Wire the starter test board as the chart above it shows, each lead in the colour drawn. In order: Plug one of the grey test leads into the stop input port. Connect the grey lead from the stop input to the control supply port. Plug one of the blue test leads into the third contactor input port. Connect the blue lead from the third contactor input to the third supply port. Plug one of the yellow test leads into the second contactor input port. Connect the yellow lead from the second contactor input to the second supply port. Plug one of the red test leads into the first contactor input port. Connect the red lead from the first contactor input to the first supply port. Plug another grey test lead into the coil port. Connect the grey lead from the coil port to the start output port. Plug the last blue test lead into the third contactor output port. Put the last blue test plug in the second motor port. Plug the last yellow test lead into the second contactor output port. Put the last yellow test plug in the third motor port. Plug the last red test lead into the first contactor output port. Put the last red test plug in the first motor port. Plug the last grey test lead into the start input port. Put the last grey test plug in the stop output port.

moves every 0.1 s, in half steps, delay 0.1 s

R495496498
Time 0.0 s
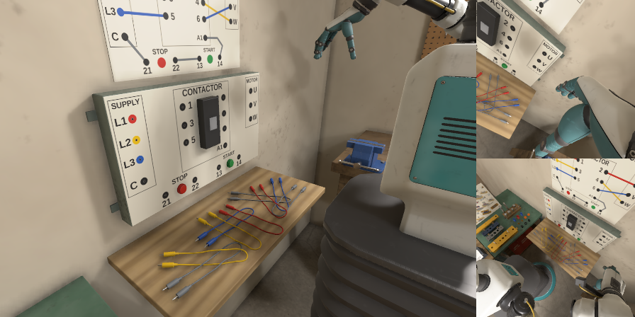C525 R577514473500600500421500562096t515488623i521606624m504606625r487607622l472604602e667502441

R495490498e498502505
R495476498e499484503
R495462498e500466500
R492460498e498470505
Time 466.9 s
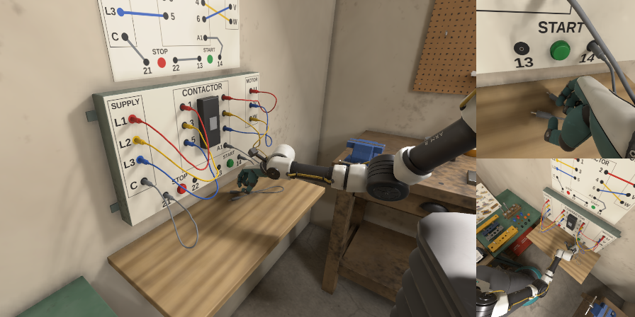C525 R500632460453586482464500593011t518528607i517566608m506543574r490540566l479539560e595585394

R502496495
hold
hold
hold
R491518496500502500500
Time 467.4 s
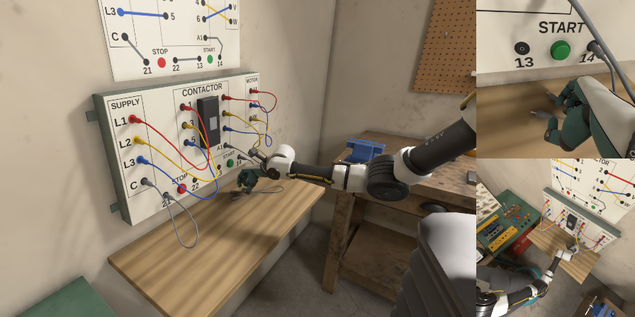C525 R500632460453586482464500593011t518528607i517566608m506543574r490540566l479539560e595585394

R482538492500504500500
R477546488
R484536488502502499500
R494528490
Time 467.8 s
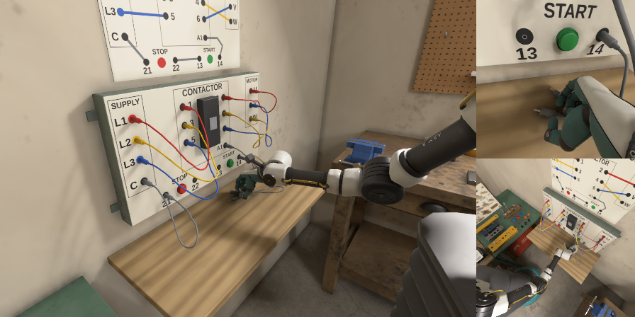C525 R497639459453586483466500594011t518528607i517566608m506543574r490540566l479539560e589586391

R503520489500502500500
R507510492
hold
hold
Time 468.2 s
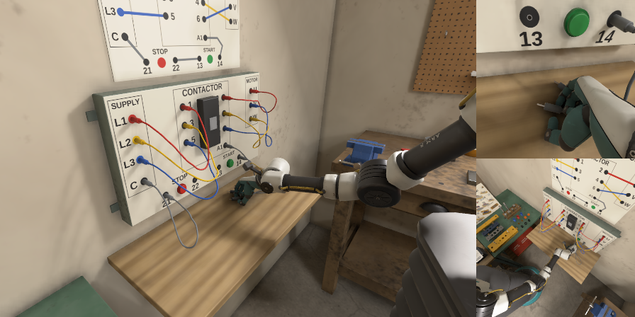C525 R496643458453586483467500594011t518528607i517566608m506543574r490540566l479539560e587586389

Rt500505500i501495500
hold
Ri501495500
Ri500495500
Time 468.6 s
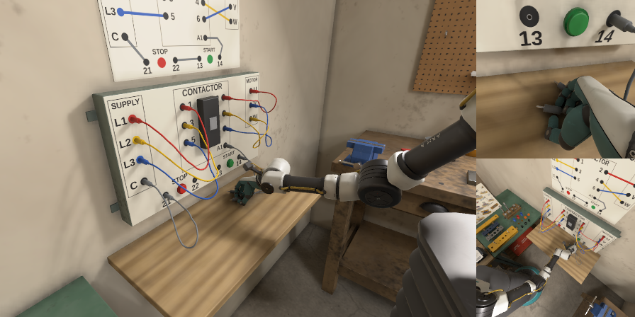C525 R496643457453587483467500594006t518532607i518562608m506543574r490540566l479539560e587586389

Ri500495500
Rt500502500i500499500
Rt500504497i501494497m500500499r500500499l500500499
Rt501510494i502489494m500500497r500500497l500500498
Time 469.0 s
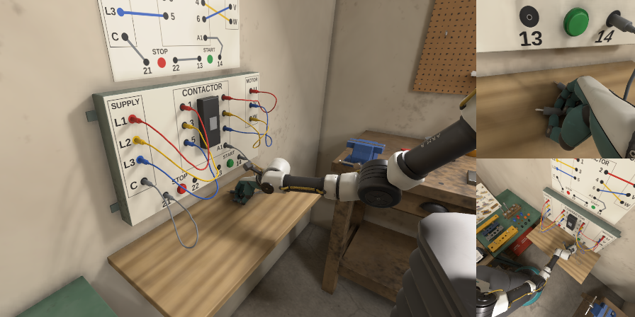C525 R496643457453587483467500594003t518533607i518559608m506543574r490540566l479539560e587586389

Rt501515492i503484491m500500497l501500497
Rm500500497r500500497l501501497
Rm500500497r500500497
Rt501515492m500500497r500500497l501500498
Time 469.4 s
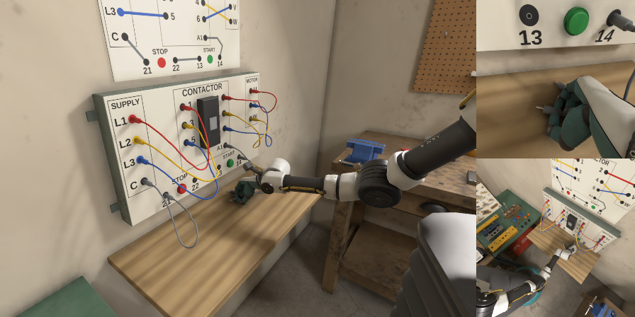C525 R496644457453587483467500594000t518534606i519556607m506543571r490540563l479539557e587586389

R501498497i502486492m500500497r500500497l500500498
Rm500500497l500500498
Rm500500497r500501497l500500498
hold
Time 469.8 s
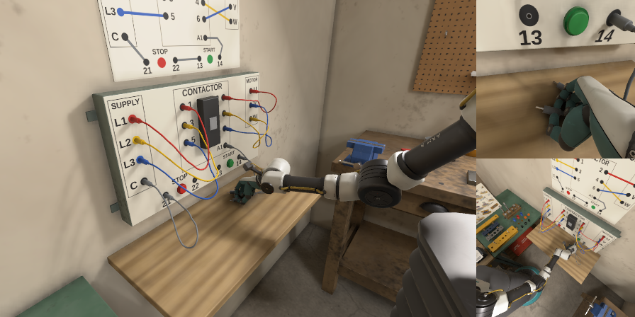C525 R496644457453587483467500594000t518535606i520556607m506543567r490540559l479540554e587586389

Rm500501498l500501498
R506494494
R515488487m500501498r499501499
R521478481t501513493i502487493m500501498l500501499
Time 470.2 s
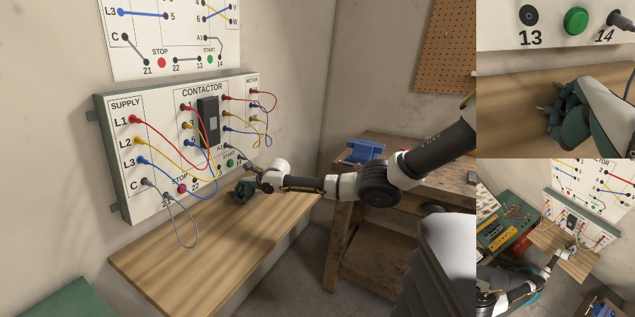C525 R496644457453587483467500594000t518535606i520556607m506544564r490541557l479540552e588587389

R523470480t501509496i501491496r500501499
R521462481t500507497i501493497r500501499l500501499
R520454482r500502499
R514444488
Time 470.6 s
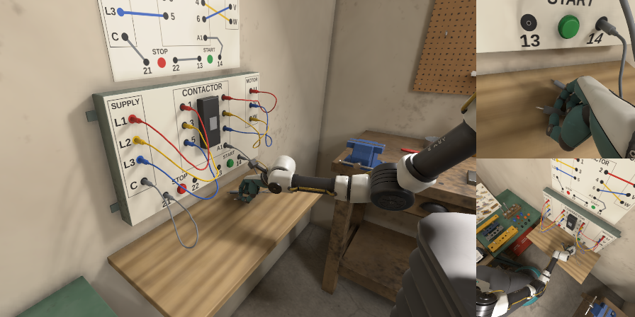C525 R501639454453587483467500594001t518534607i519557608m506545562r490542556l478542551e596589390

R504440495t501509495i502491495
R491444484t501508496i502492496
R482454460
R476468438i501492496
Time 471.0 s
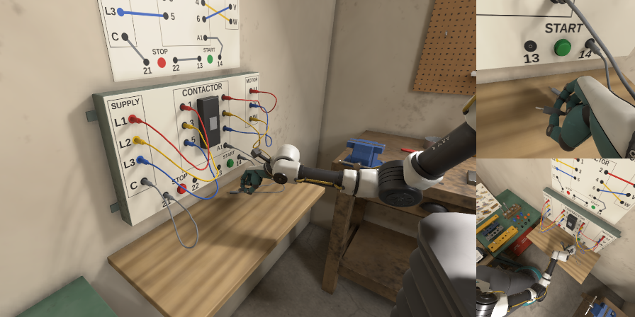C525 R502628452453587484467500594002t518534607i519557608m506545562r490543556l478542550e601588392

R479478431
R481484430
R483488434
R485476442496502505500
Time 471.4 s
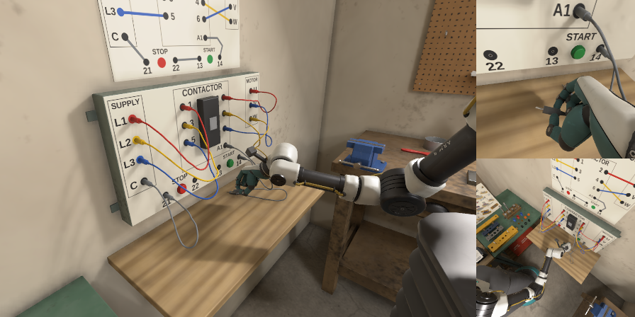C525 R498624440453587484467500594002t518534607i519557608m506545562r490543556l478542550e600592386

R486454455491504508500
R490426471484508512500
R492400486478510517500i501491496
R495386496474512519500
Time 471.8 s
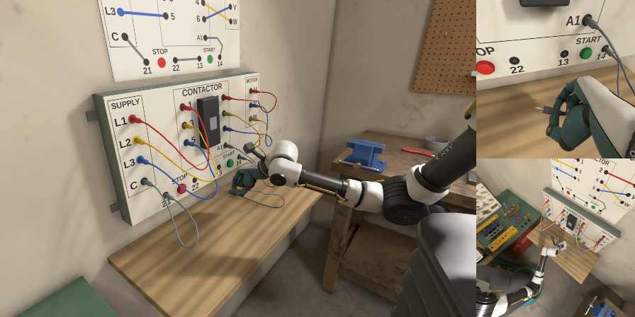C525 R495616430448583480470504595002t518534607i519557608m506545562r490543556l478542550e599594382

R495380498471512521500i501491495
R494382497471512521500i501492496
R494382497472512520500t500510495i502491495
R495382496472512520500t500508496i502492496
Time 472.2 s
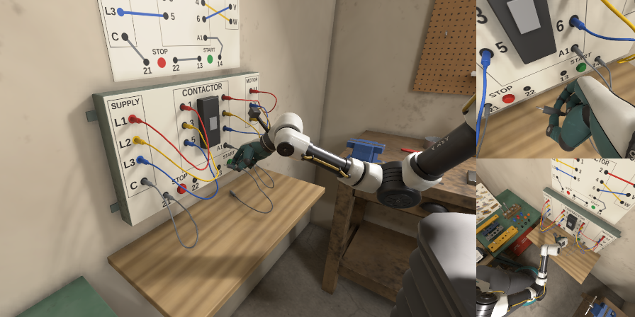C525 R493593430435570471477519596002t518534607i518556608m506545562r490543556l478542550e600588393

R495382496472514520500
R494384494472514520500
R493382495472512520500
R493382495471512521500
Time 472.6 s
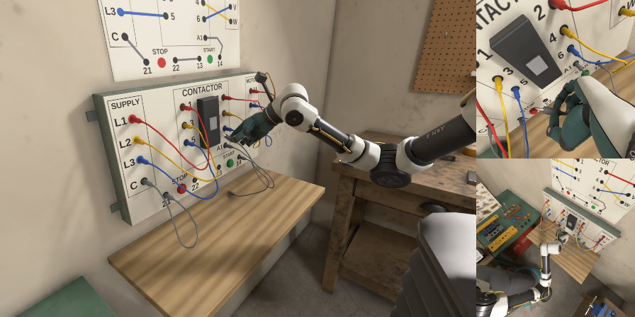C525 R491569429423554466482534593002t518534607i520556608m506545562r490543556l478542550e599579403

R495382496472512523500
R494384494472512520500
R494382494472512520500
R488398484478516517500
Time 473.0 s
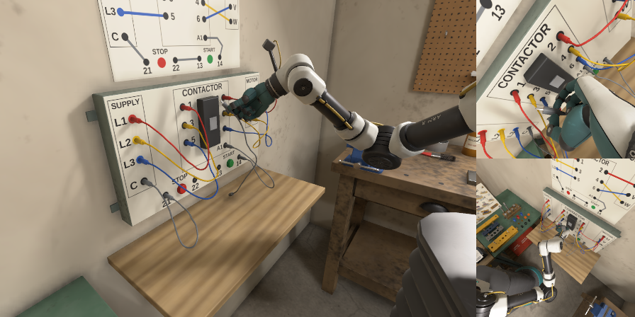C525 R490549429414537464484547587002t517534607i520556608m506545562r490543556l478542550e597570411

R483430466485522513500t501509496i500491495
R475462448493526508500
R472482442498528504500
R473494440498528501500t501510494i502490494
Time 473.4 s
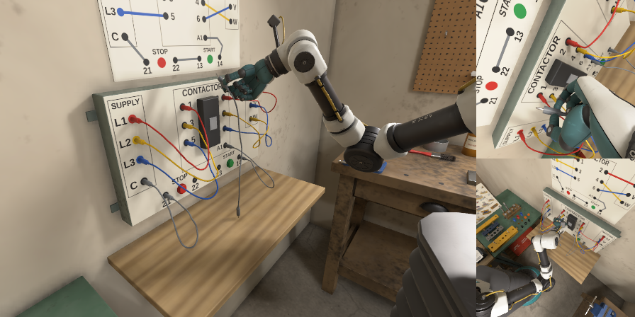C525 R487530424406522473490558581002t518534607i518556608m506545562r490543556l478542550e580571403

R474500441500526500500t501512493i502489493
R476502442502526499500t502513493i503487493
R479502447502524499500t502515492i503486492
R490512462501520497500t502516491i503485491
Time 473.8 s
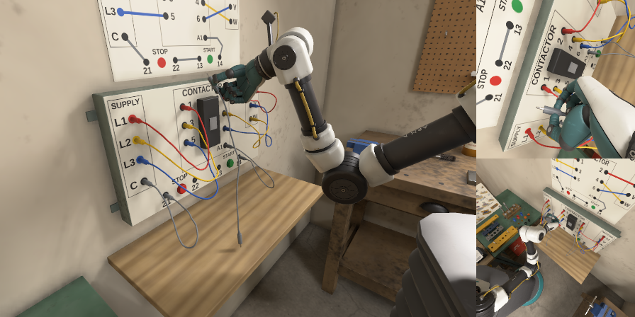C525 R481530414403521490504558581001t518534606i518556608m506545562r490543556l478542550e559576376

R506534485499512494500
R519550505498508492500t501512494i502489494
R524556514498504492500t501508496i501493496
R526554513500502491500
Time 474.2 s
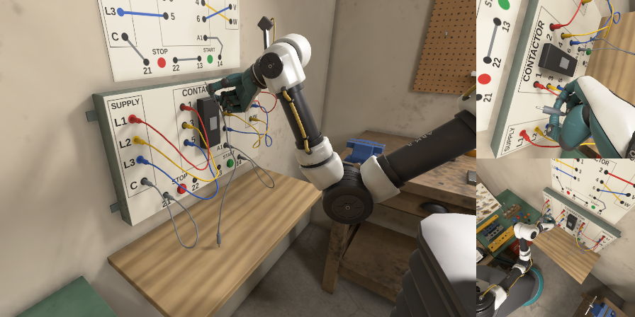C525 R481536410403524500514559580001t518534607i519556608m506545562r490543556l478542550e556579365

R524552510500500491500
R533558509498502488500t500508496
R549566514496502484500
R568572519493502479500
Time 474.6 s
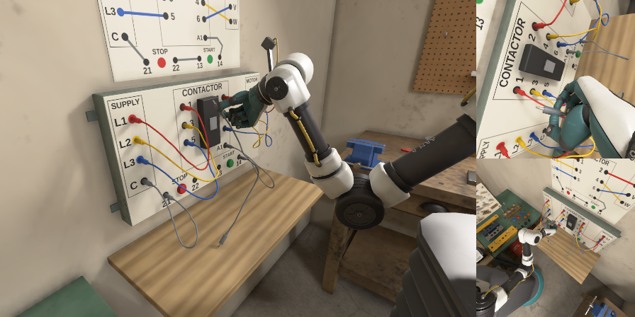C525 R486548413405530501519559579002t518534607i519556608m506545562r490543556l478542550e565585368

R577574523491500475500
R580576524490502474500t501509496
R579576522489504472500t501510495i502490495
R572580517489504472500t501508496i501492496
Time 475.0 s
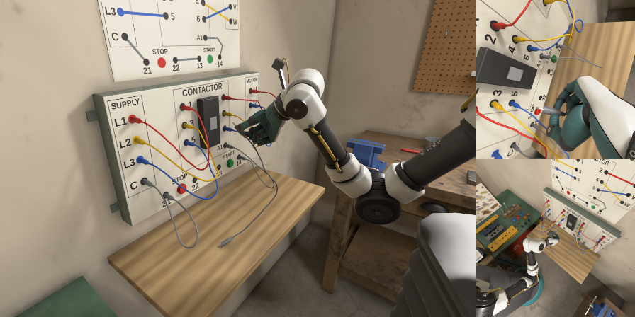C525 R501564418411545500529559575002t518534607i519556608m506545562r490543556l478542550e583590380

R562586516490504471500t501510495i501491495
R549596514491504473500t501508496i501492495
R542600513492506474500i502492496
R536606512493506476500
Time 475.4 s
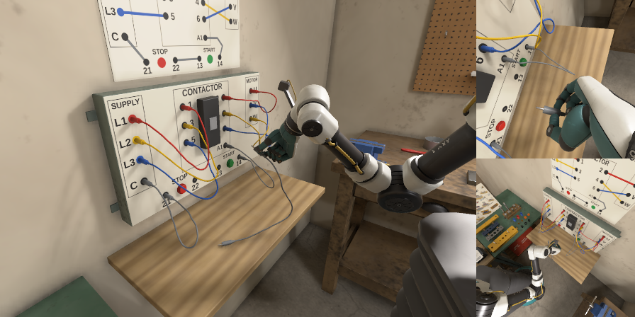C525 R514582422421561499543557570002t518534607i518556608m506545562r490543556l478542550e601590389

R533606509493506476500
R530606508496504477500
R531608506496502477500
R514590513498502480500t501509496i501492495
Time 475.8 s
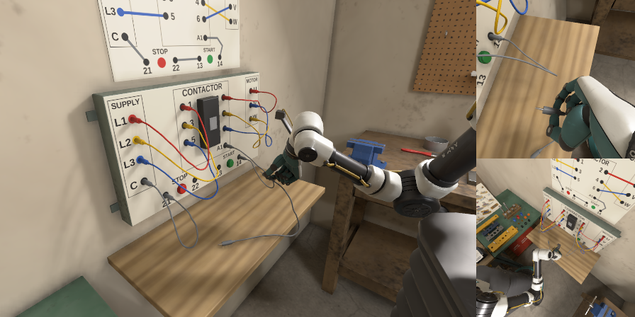C525 R521605424432573498554553565002t518534607i520556608m506545562r490543556l478542550e609593386

R484558528499502487500t500508496
R449522547501500493500t501510495i500491494
R424498561t501511494i500490494
R412486568t502513493i502488493
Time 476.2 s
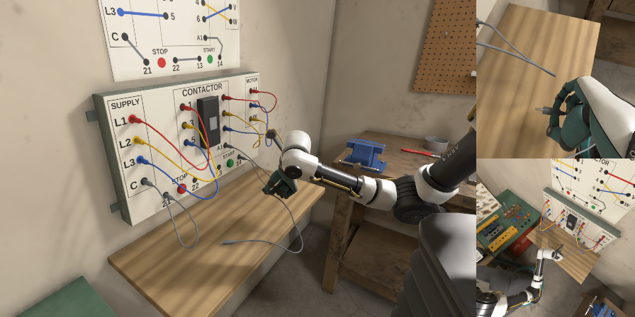C525 R520619430439579498560548564002t517534607i519556608m506545562r490543556l478542550e604594383

R413480565502502499500t502514492i503487492
R422480558t502516491i503486491
R432476550
R442476544
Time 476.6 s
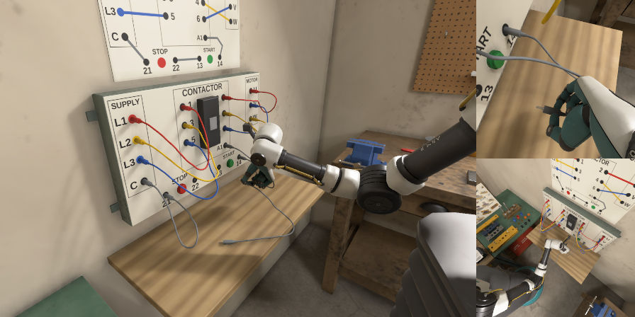C525 R503617443440580498561547564001t518534606i519556608m506545562r490543556l478542550e583587386

R448476538
R463480528
R482486513
Rt501514492i502487492
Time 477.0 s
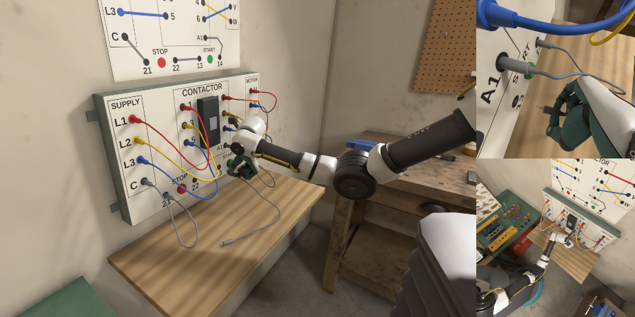C525 R492613452440580498561547564001t518534606i519556608m506545562r490543556l478542550e569578388

Rt501510495i502491495
Rt501508497i501493497
Rt501508496
hold
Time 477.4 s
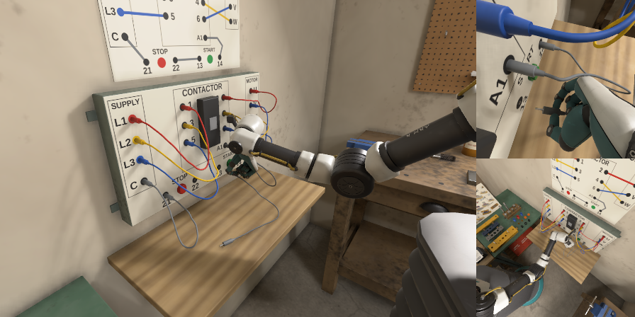C525 R492613452440580498561547564001t517534607i521556608m506545562r490543556l478542550e569578388

Ri500492496
hold
hold
hold
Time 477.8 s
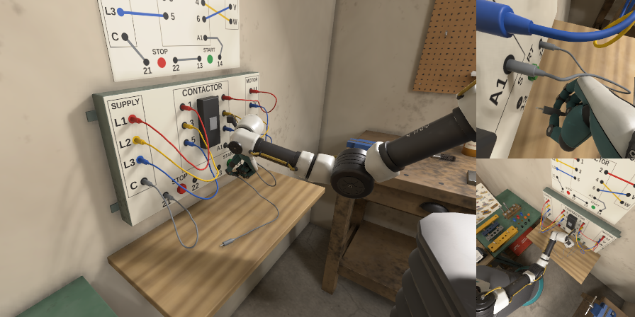C525 R492613452440580498561547564002t517534607i519556608m506545562r490543556l478542550e569578388

hold
R489500509
R478502517
R472502520500498500500
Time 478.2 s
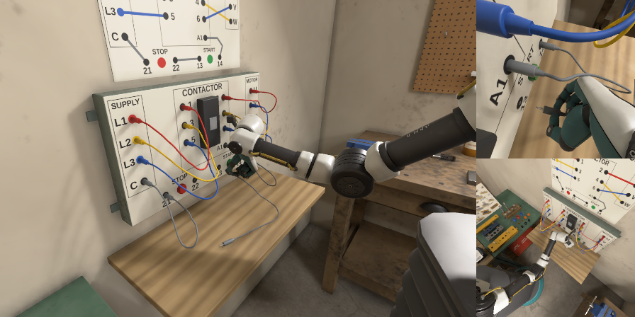C525 R491613453440580498561547564002t518534607i519556608m506545562r490543556l478542550e568577388

R478502515t501510495i502491494
R485500511t501508496i502492495
R491496505
hold
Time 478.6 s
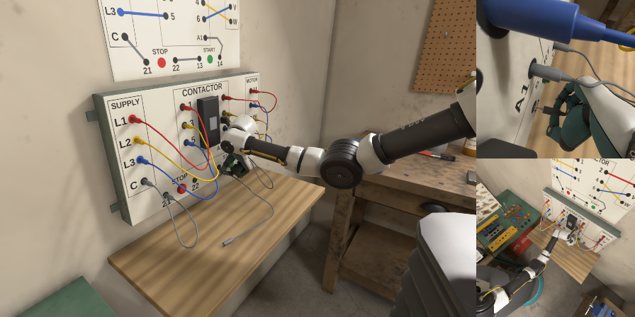C525 R486614457440580497560547565002t518534607i520556608m506545562r490543556l478542550e562571388

Rt502509496i501491495
Rt502511495i501489494
Rt502513494i500488493
Rt502514492i498487492
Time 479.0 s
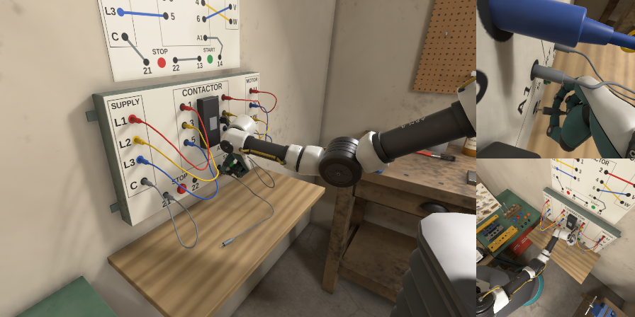C525 R486614457440580498560547565001t517534607i523556608m506545562r490543556l478542550e561570388

Rt503510495i495492495
Rt504508496i497493496
Ri500493496
Rt504510495i502491495
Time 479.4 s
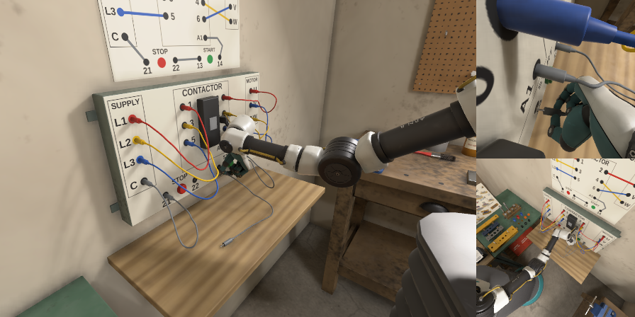C525 R485614457440580498560547565001t516534607i519556608m506545562r490543556l478542550e561570388

Rt503511494i502490494
Rt503510495i502491495
Rt502508496i501493496
R502496499t503510495i502491494
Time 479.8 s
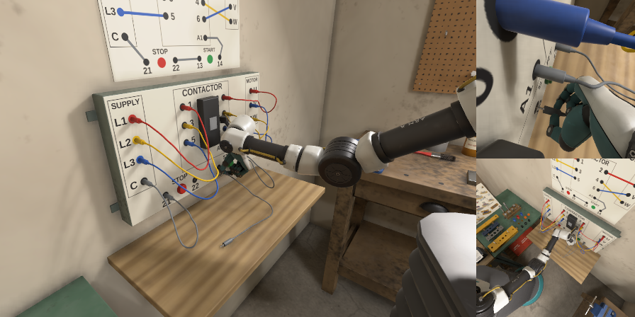C525 R485614457440580498560547565001t517534606i519556608m506545562r490543556l478542550e561570388

R500496500t502508497i501493496
Rt502509496i501491495
R500496500t502511495i501490494
Rt503513493i503488493
